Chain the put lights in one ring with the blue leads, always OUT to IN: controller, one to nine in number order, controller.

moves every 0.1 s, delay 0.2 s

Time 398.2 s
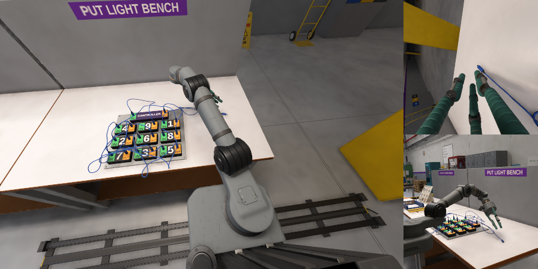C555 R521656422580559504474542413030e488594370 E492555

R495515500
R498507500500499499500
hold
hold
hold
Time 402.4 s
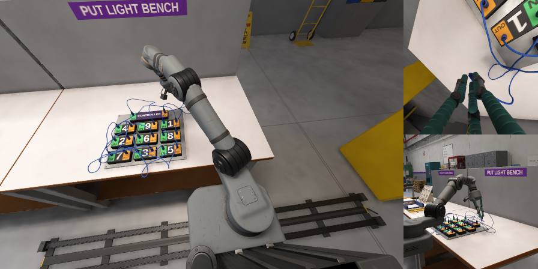C555 R475640406542590508411543486016e482573355 E492555

R439500485516516515500e488502482
R439500485516516515500e487505480
R439500485516516516500
R439501484516516515500
R439501485516516515500
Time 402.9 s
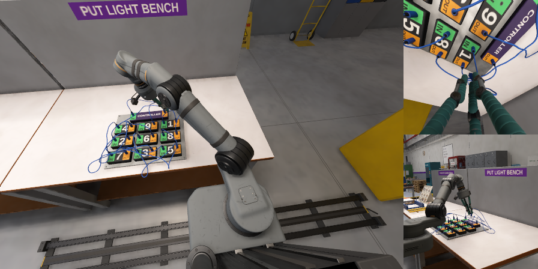C555 R442640397521594526404515524016e474575344 E492555

R441504485515515515500
R445508486514514514500
R456517490512512511500
R466524492510509508500e480531486
R478523495506505506500
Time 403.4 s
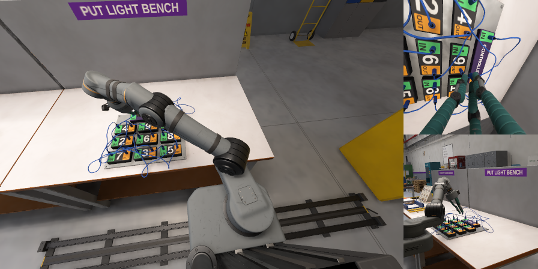C555 R413644389509589545415483550016e460584333 E492555

R489516498504503504500
R497507500
R499502500
hold
hold
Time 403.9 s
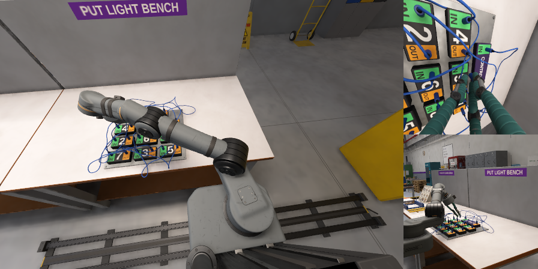C555 R406651388506586551419474553016e456592330 E492555

hold
R500506500500500496500
R500512500499500493500
R500518499499500491500
R501519499500500492500
R500514499501500495500
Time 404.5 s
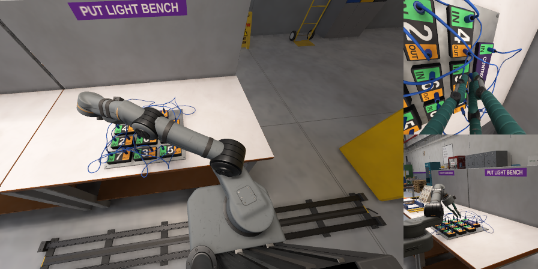C555 R406654388512586550418481553016e451595330 E492555

R500508500
R500504500
hold
hold
hold
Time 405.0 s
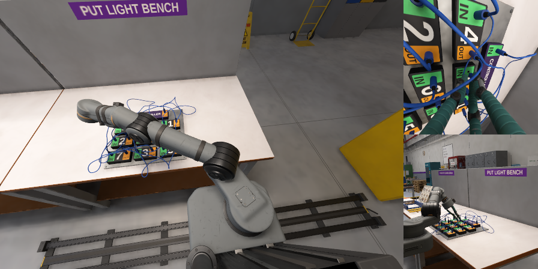C555 R406660387518585550417486553016e448598329 E492555

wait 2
R499500500
R499501500
R499503500
R500505500
R500505500
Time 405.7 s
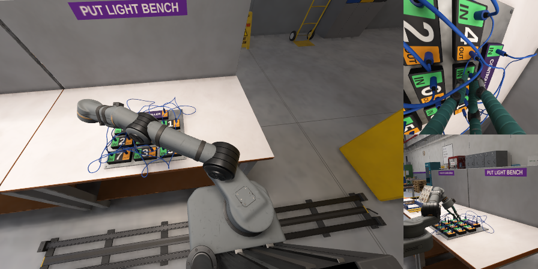C555 R406660387518585550417486553016e448598329 E492555

R500504500
hold
hold
R500504500
R500506500
R501509500
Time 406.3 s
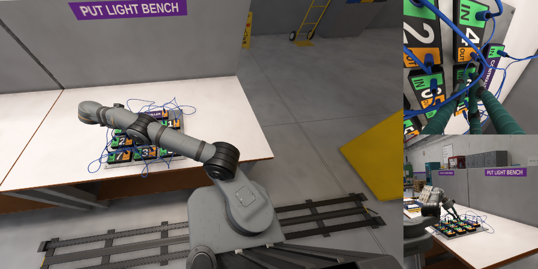C555 R406662387517584551417485553016e447599329 E492555

R502512500
R503514500
R503516500
hold
hold
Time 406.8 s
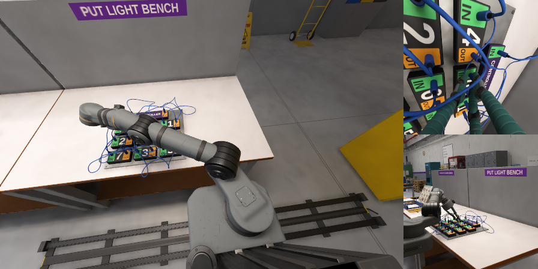C555 R405663388516584552417483552016e448600329 E492555

hold
hold
R502506499497501499513
R500501499
R500500499
R500498500
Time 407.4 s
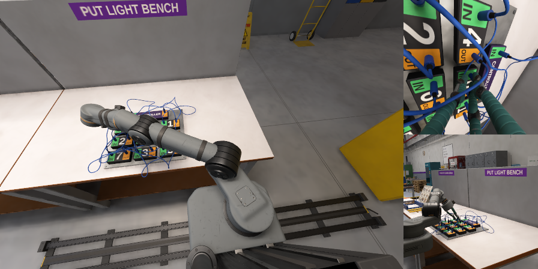C555 R406664387517584551417485553018e448600329 E492555

R499495497
R498488496
R497475493
R497462491500500500540
R498451488500500500540
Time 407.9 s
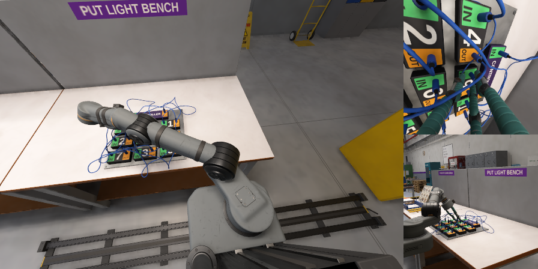C555 R406660386518585550417486554029e447596327 E492555

R501445485500500500540
R503446476500500499537
R505452469
R504466472
R503480481
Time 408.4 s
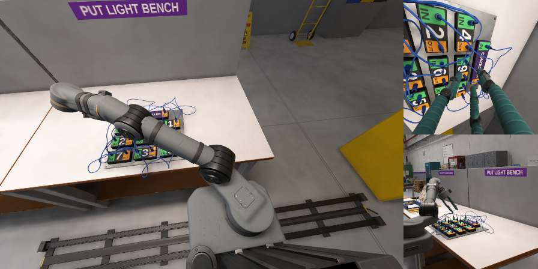C555 R405633376517585550416485553053e448578319 E492555

R502492492
hold
R501501500
hold
R500500500
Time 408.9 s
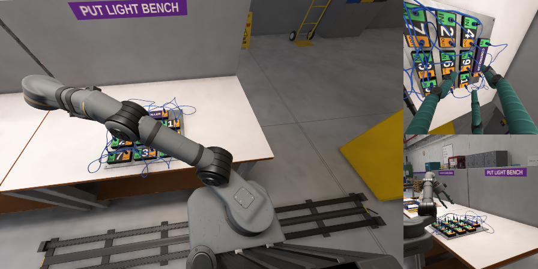C555 R406625369517585550417486553070e449574316 E492555

hold
hold
hold
hold
hold
